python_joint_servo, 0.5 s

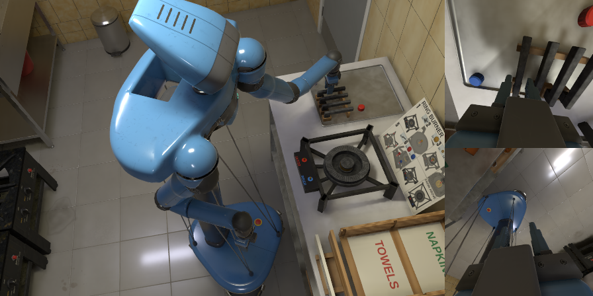R joints 1 -40 140 0 -100 -1, 195 -217 109, 0 0 -100, 0 -100 0, 44. L joints 66 32 59 0 -91 -36, 303 708 71, 0 0 -100, 49 -87 0, 31. Torso joints 811. Base. Camera 500 -714 1716, -30 47 -83, 92 37 -12
right.servo_j([0.012, -0.696, 2.442, 0.000, -1.746, -0.015])
right.gripper.move(0.044)
left.servo_j([1.145, 0.555, 1.032, -0.004, -1.589, -0.635])
left.gripper.move(0.031)
torso.move(0.811)
base.move(0.000, 0.000, 0.000)

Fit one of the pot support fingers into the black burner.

right.servo_j([0.011, -0.696, 2.442, 0.000, -1.746, -0.014])
left.servo_j([1.145, 0.565, 0.963, -0.004, -1.528, -0.635])
